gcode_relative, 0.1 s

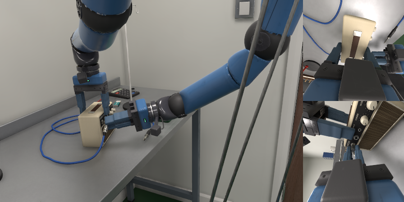R 535 33 884, 55 82 -16, 29 -37 -88, 14. L 609 42 907, -2 -1 -100, -77 -64 2, 70. Base. Camera -123 407 1206, 73 -60 -33, -65 -76 -5

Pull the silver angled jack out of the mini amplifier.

T1 G91 G1 X-1.3 Y-0.8 Z-0.3 A0.9 B0.6 C-0.2 S0.1
T2 G91 G1 X0.0 Y0.0 Z0.0 A0.0 B0.0 C0.0 S59.9
